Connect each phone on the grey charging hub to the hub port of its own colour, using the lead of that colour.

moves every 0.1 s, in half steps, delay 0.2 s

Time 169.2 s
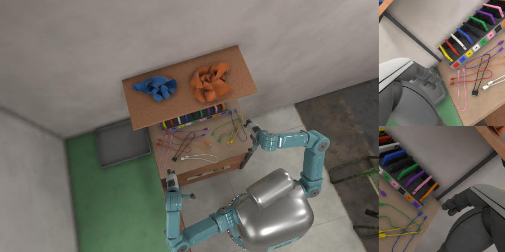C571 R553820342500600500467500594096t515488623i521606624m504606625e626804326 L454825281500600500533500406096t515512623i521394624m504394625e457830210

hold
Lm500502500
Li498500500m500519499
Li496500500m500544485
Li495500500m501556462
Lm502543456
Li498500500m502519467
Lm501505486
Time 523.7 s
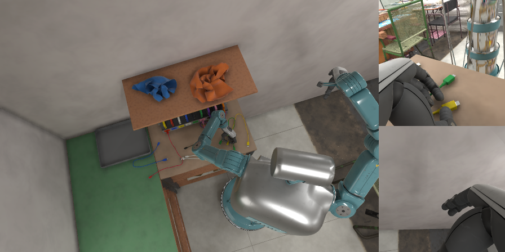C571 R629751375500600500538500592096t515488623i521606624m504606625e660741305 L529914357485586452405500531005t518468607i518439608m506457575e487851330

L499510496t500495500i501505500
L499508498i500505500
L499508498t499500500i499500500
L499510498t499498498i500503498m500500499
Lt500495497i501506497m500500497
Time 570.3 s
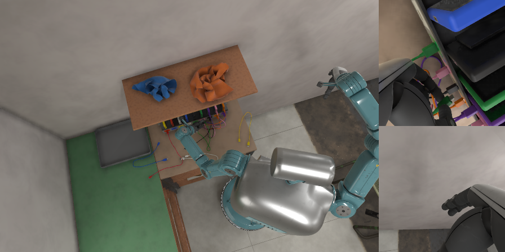C571 R629751375500600500538500592096t515488623i521606624m504606625e660741305 L493892391581506558507400501001t518465606i519442608m506455563e499863304

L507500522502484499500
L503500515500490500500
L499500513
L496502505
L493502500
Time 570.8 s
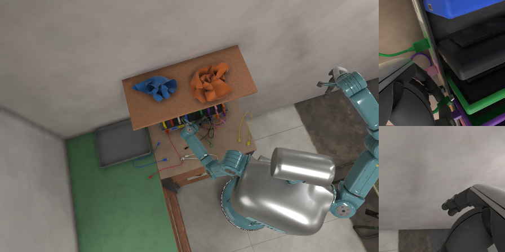C571 R629751375500600500538500592096t515488623i521606624m504606625e660741305 L495892397572506569506400502001t518465606i519442608m506455563e505866305

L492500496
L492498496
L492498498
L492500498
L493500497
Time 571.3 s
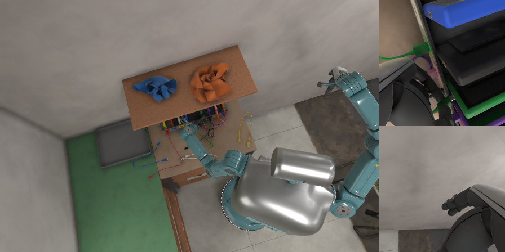C571 R629751375500600500538500592096t515488623i521606624m504606625e660741305 L493892397572506569506400502001t518465606i519442608m506455563e504866305

L492500496
L496500493
L501500490
L501500487
L499500488
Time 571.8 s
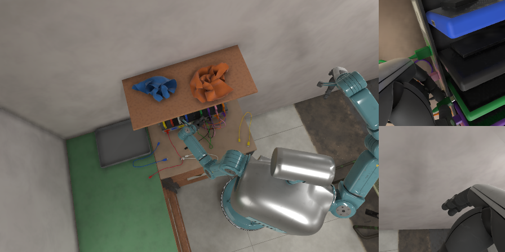C571 R629751375500600500538500592096t515488623i521606624m504606625e660741305 L492892395572506569506400502001t518465606i519442608m506455563e504865304

L498500489
L496500491
L496500493
hold
hold
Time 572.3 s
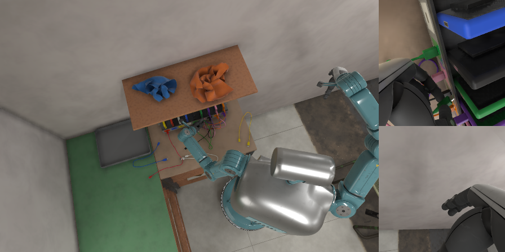C571 R629751375500600500538500592096t515488623i521606624m504606625e660741305 L491892393572506569506400502001t518465606i519442608m506455563e504865302

hold
L505500504
L508500509
L513500513
L513500513
L511500512
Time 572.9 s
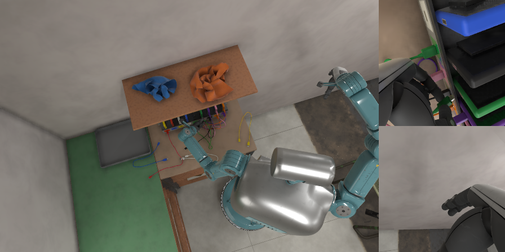C571 R629751375500600500538500592096t515488623i521606624m504606625e660741305 L492892394572506569506400502001t518465606i519442608m506455563e504865303

L503500512
L501500512
L497500509
hold
L494498499
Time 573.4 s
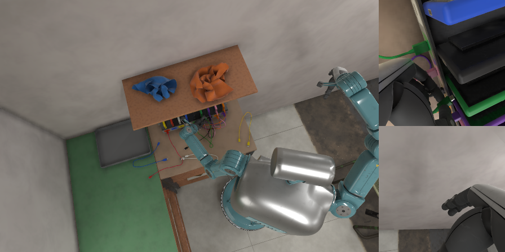C571 R629751375500600500538500592096t515488623i521606624m504606625e660741305 L494892397572506569506400502001t518465606i519442608m506455563e504866305

L493500497
L493500497
L493500497
L493500497
L493500497
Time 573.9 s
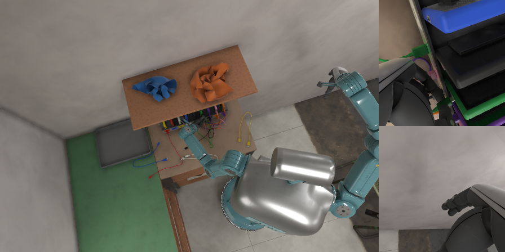C571 R629751375500600500538500592096t515488623i521606624m504606625e660741305 L492892397572506569506400502001t518465606i519442608m506455563e504865305

L493500497
hold
hold
Lt500497498i501504497
hold
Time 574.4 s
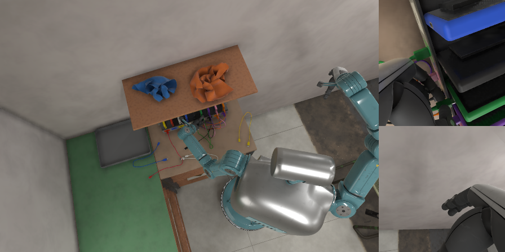C571 R629751375500600500538500592096t515488623i521606624m504606625e660741305 L491892397572506569506400502001t518465606i519442608m506455563e503865305

hold
L498500497
L498500494
L501500490
L502500489
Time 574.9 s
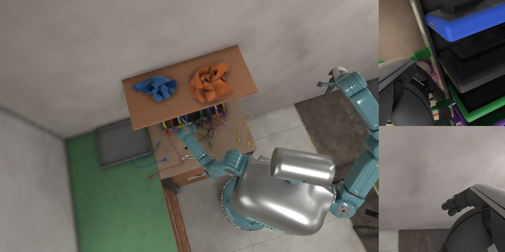C571 R629751375500600500538500592096t515488623i521606624m504606625e660741305 L491892396572506569506400502001t518465606i519443608m506455563e503865305

L498500489
L494500492
hold
L499500498
hold
